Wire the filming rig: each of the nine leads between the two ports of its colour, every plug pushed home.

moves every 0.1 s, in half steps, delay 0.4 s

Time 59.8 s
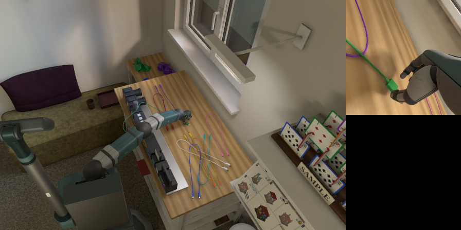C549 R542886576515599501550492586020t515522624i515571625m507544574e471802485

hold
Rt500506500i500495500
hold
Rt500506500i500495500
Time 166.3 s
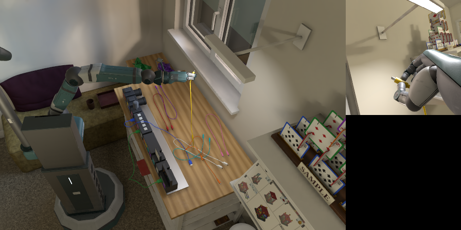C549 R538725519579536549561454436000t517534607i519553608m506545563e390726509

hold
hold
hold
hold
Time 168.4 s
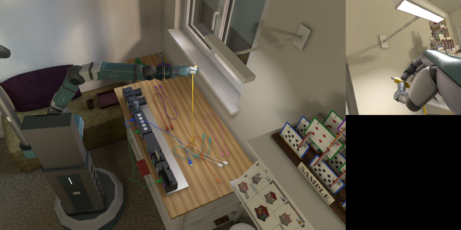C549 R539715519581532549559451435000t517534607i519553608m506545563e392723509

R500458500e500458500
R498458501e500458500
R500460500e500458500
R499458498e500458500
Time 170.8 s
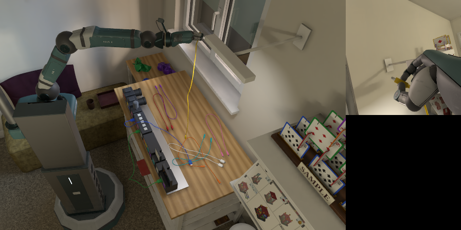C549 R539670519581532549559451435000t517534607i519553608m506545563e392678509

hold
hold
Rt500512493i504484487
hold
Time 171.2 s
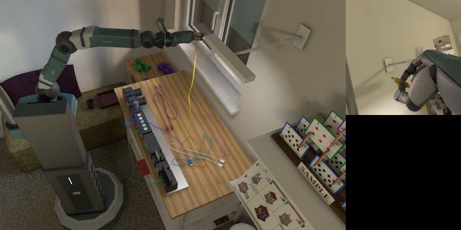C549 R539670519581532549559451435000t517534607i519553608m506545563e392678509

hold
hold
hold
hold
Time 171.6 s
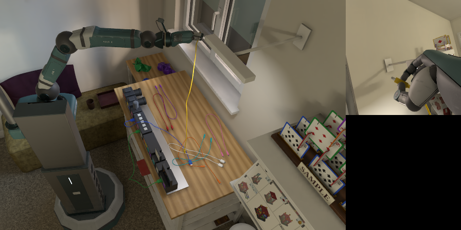C549 R539670519581532549559451435000t517534607i519553608m506545563e392678509

hold
hold
hold
hold
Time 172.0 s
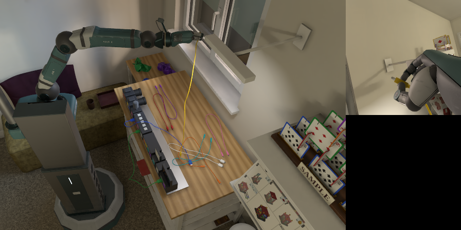C549 R539670519581532549559451435000t517534607i519553608m506545563e392678509

hold
hold
hold
hold
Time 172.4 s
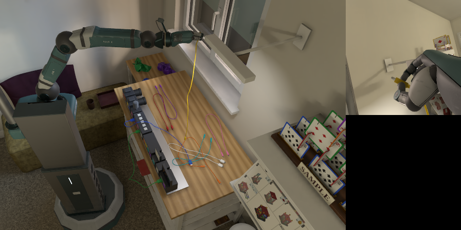C549 R539670519581532549559451435000t517534607i519553608m506545563e392678509

hold
hold
hold
hold
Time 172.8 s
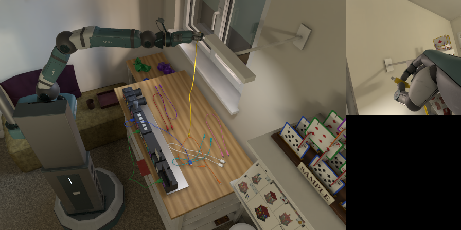C549 R539670519581532549559451435000t517534607i519553608m506545563e392678509

hold
hold
hold
hold
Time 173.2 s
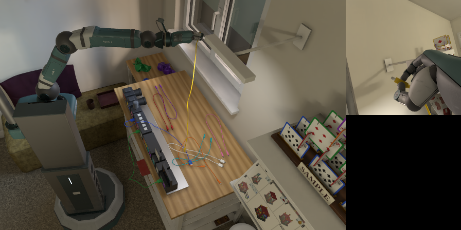C549 R539670519581532549559451435000t517534607i519553608m506545563e392678509

hold
hold
hold
hold
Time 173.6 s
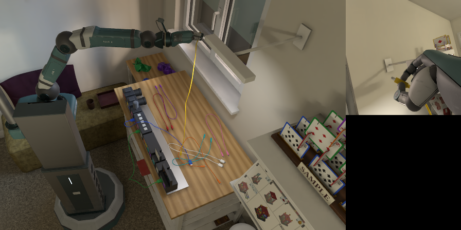C549 R539670519581532549559451435000t517534607i519553608m506545563e392678509

hold
hold
Rt499512494
hold
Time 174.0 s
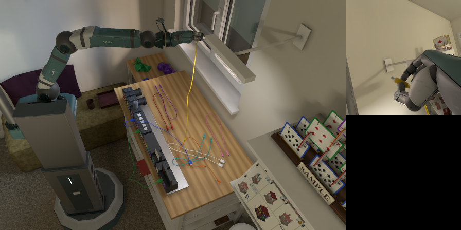C549 R539670519581532549559451435000t517534607i519553608m506545563e392678509

hold
hold
hold
hold
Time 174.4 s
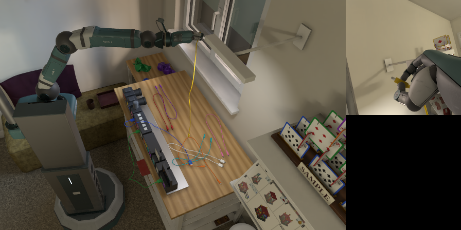C549 R539670519581532549559451435000t517534607i519553608m506545563e392678509

hold
hold
hold
hold
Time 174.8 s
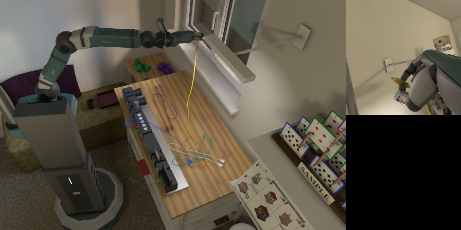C549 R539670519581532549559451435000t516534607i519553608m506545563e392678509

hold
hold
hold
hold
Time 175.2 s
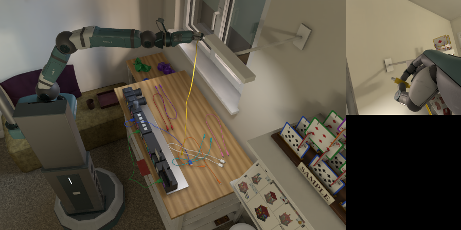C549 R539670519581532549559451435000t516534607i519553608m506545563e392678509

hold
hold
hold
hold
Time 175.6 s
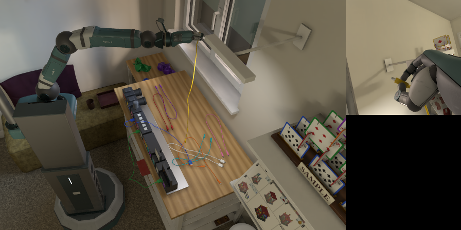C549 R539670519581532549559451435000t516534607i519553608m506545563e392678509

hold
hold
hold
hold
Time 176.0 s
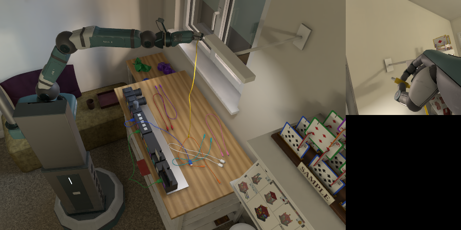C549 R539670519581532549559451435000t516534607i519553608m506545563e392678509

hold
hold
hold
hold
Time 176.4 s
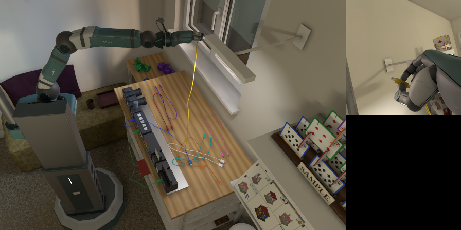C549 R539670519581532549559451435000t516534607i519553608m506545563e392678509

hold
hold
hold
hold
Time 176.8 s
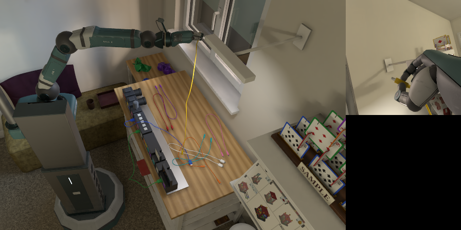C549 R539670519581532549559451435000t516534607i519553608m506545563e392678509

hold
hold
hold
hold
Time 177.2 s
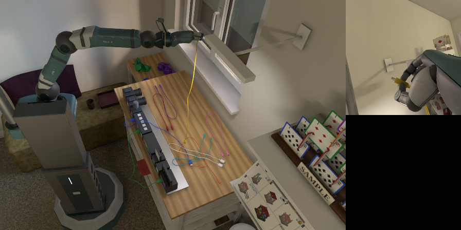C549 R539670519581532549559451435000t516534607i519553608m506545563e392678509

hold
hold
hold
hold
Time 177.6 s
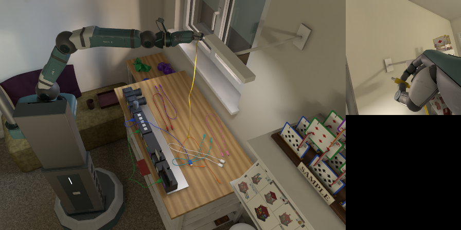C549 R539670519581532549559451435000t516534607i519553608m506545563e392678509

hold
hold
hold
hold
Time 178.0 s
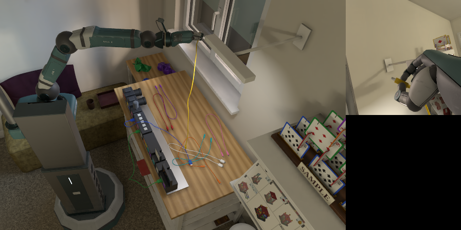C549 R539670519581532549559451435000t516534607i519553608m506545563e392678509

hold
hold
hold
hold
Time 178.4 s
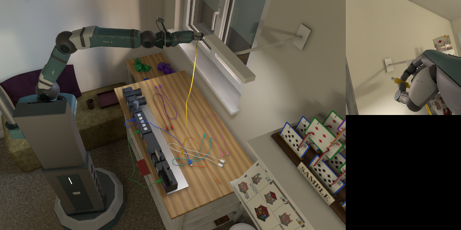C549 R539670519581532549559451435000t516534607i519553608m506545563e392678509

hold
Rt502512494
hold
hold
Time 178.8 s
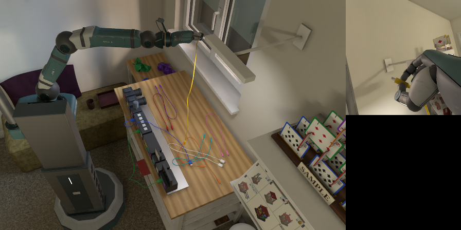C549 R539670519581532549559451435000t516534607i519553608m506545563e392678509

hold
hold
hold
hold
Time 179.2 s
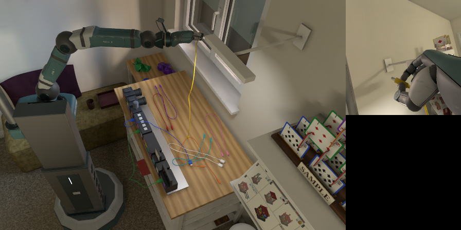C549 R539670519581532549559451435000t517534607i519553608m506545563e392678509

hold
hold
hold
hold
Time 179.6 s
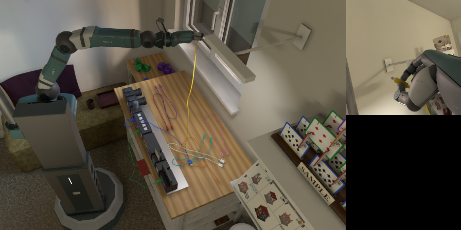C549 R539670519581532549559451435000t517534607i519553608m506545563e392678509

hold
hold
hold
hold
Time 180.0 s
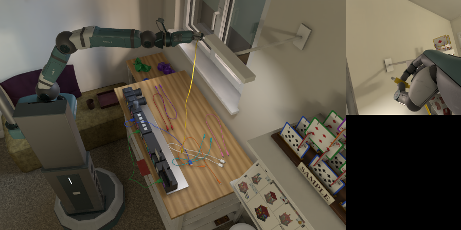C549 R539670519581532549559451435000t517534607i519553608m506545563e392678509

hold
hold
hold
hold
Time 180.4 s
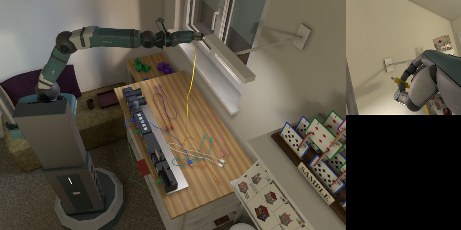C549 R539670519581532549559451435000t517534607i519553608m506545563e392678509

hold
hold
hold
hold
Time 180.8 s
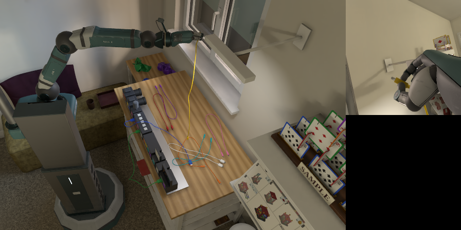C549 R539670519581532549559451435000t517534607i519553608m506545563e392678509

hold
hold
hold
hold
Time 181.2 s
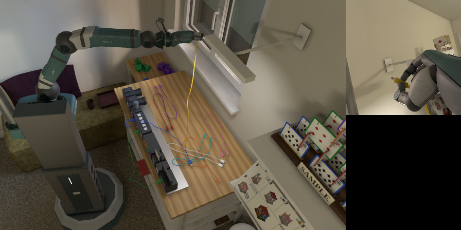C549 R539670519581532549559451435000t517534607i519553608m506545563e392678509

hold
hold
hold
hold
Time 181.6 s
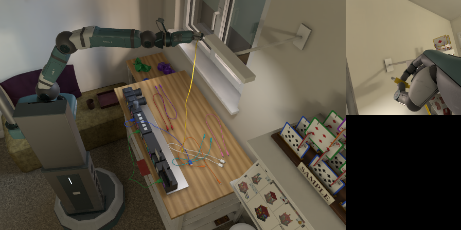C549 R539670519581532549559451435000t517534607i519553608m506545563e392678509

hold
hold
hold
hold
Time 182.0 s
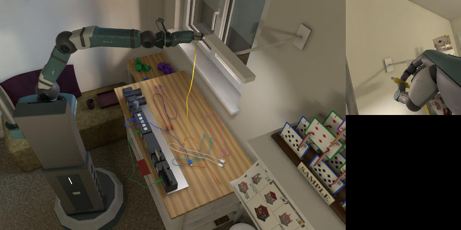C549 R539670519581532549559451435000t517534607i519553608m506545563e392678509

hold
hold
hold
hold
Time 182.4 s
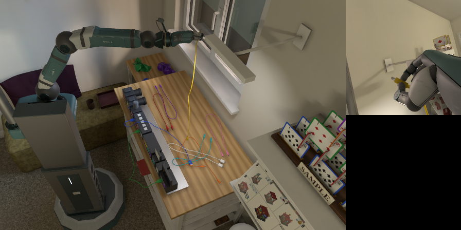C549 R539670519581532549559451435000t517534607i519553608m506545563e392678509

hold
hold
hold
hold
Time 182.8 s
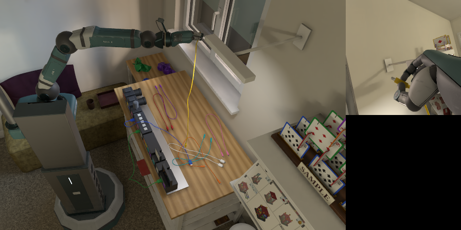C549 R539670519581532549559451435000t517534607i519553608m506545563e392678509

hold
hold
hold
hold
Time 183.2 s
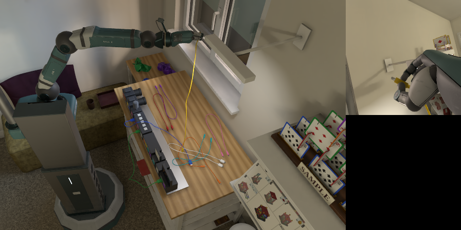C549 R539670519581532549559451435000t517534607i519553608m506545563e392678509

hold
hold
hold
hold
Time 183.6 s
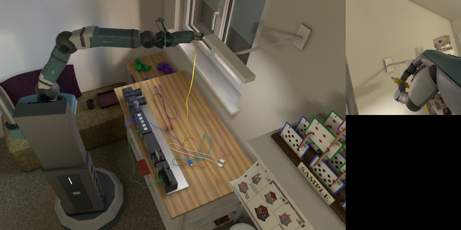C549 R539670519581532549559451435000t517534607i519553608m506545563e392678509

hold
hold
hold
hold
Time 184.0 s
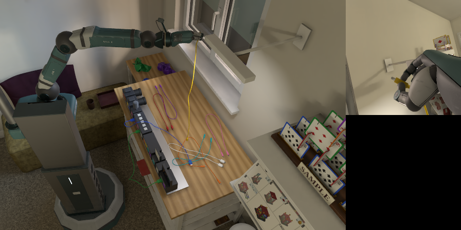C549 R539670519581532549559451435000t517534607i519553608m506545563e392678509

hold
hold
hold
hold
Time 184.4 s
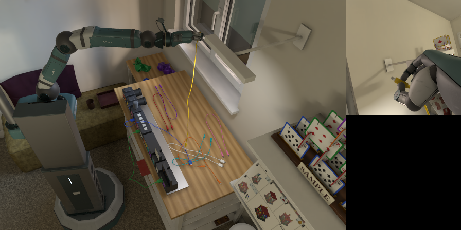C549 R539670519581532549559451435000t517534607i519553608m506545563e392678509

hold
Rt500512494i504483486
hold
hold
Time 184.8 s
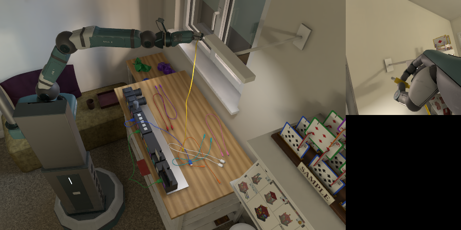C549 R539670519581532549559451435000t517534607i519553608m506545563e392678509

hold
hold
hold
hold
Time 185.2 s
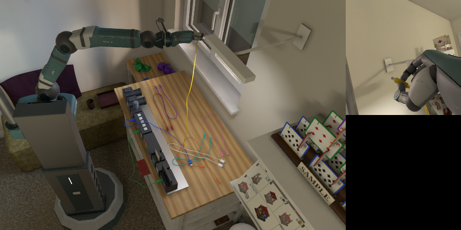C549 R539670519581532549559451435000t517534607i519553608m506545563e392678509

hold
hold
hold
R502500509500498500500
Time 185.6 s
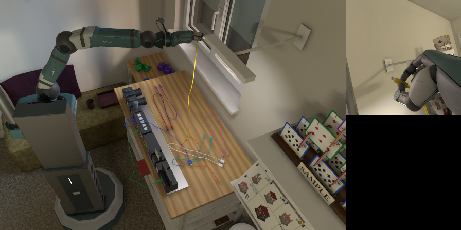C549 R539670519581532549559451435000t517534607i519553608m506545563e392678509

R506502522
R509504537500494500500
R512504550500492500500
R515506556500492500500
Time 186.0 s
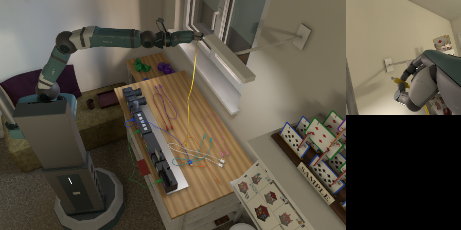C549 R539670519581532549559451435000t517534607i519553608m506545563e392678509

R516506561500492500500
R516506563500490500500
R516506563500490500500
R514506562500492500500
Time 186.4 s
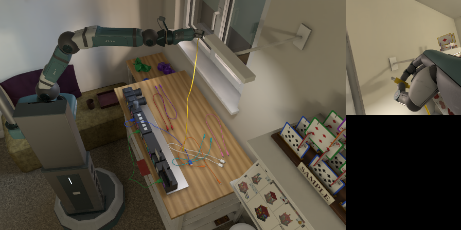C549 R541670526579532552561451438000t517534607i519553608m506545563e394679511

R514506562502492499500
R514506562502492499500
R516506563499492498500
R516506563499492498500
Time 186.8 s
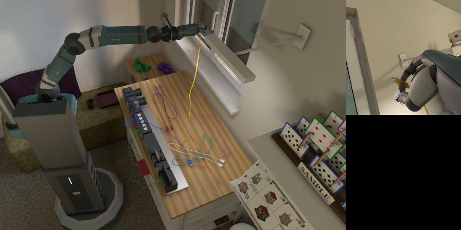C549 R544671538576532557565451441000t517534607i519553608m506545563e399683514

R514506562500492500500
R516506561500492500500
R516506563500492500500
R516508563500492500500
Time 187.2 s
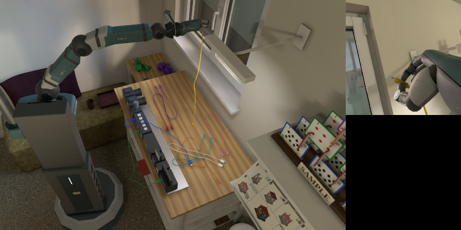C549 R548673553572532562568451446000t517534607i519553608m506545563e405688519

R514510562500492500500
R508520557500492500500
R502532554501492502500
R495544549500494503500
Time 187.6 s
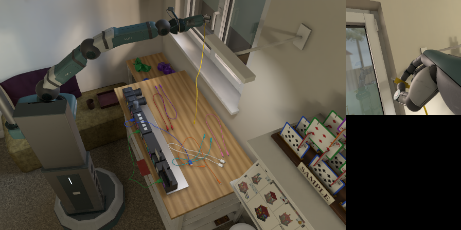C549 R551675566568532566572451451000t517534607i519553608m506545563e412696524

R489556545500494506500
R484564546498494507500
R480564547498494507500
R475568551501492510500
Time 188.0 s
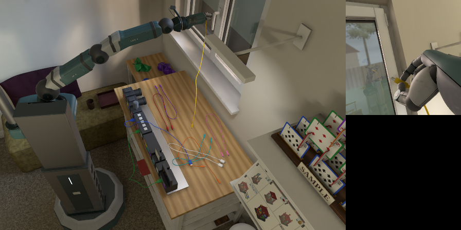C549 R553679579564533570575452455000t517534607i519553608m506545563e418707530

R469570556502492511500
R465568557502492511500
R461570561505492512500
R461572561505492512500
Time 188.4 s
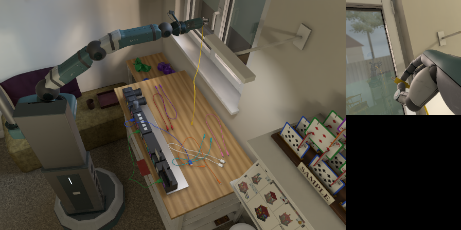C549 R550692589559536572579455459000t517534607i519553608m506545563e415703532

R459572563503490513500
R459572563503492513500
R461570561503492513500
R462568560502492511500
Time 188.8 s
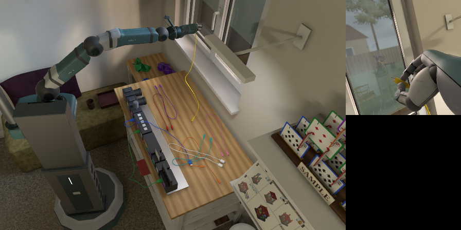C549 R543708601551539577585463463000t517534607i519553608m506545563e411699535

R465562554504492510500
R473548542502494509500
R481530527500496506500
R489514515500498503500
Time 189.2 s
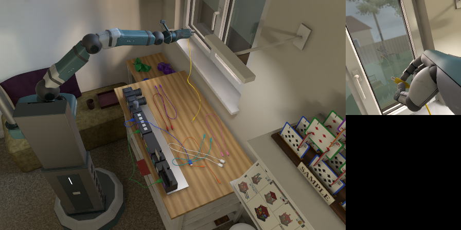C549 R534724614542541581590472467000t517534607i519553608m506545563e409699540

hold
hold
hold
hold
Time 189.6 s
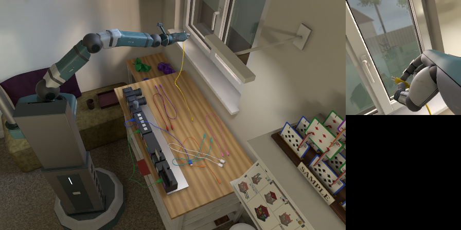C549 R528734623536542583593478471000t517534607i519553608m506545563e408701543

hold
hold
hold
hold
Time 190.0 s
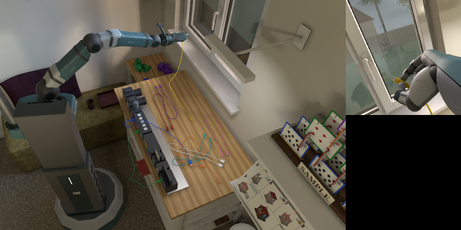C549 R527735624536542583593478471000t517534607i519553608m506545563e408701544

hold
hold
R500502500
R500510500e500512500
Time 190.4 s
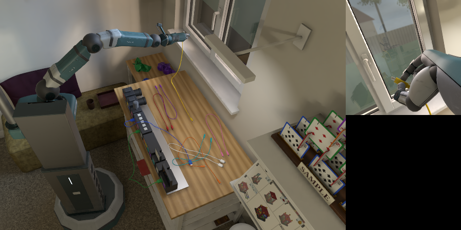C549 R527735624536542583593478471000t517534607i519553608m506545563e408701544

R500524500e500524500
R500534500e500534500
R500542500e500538500
R499548498e501542502
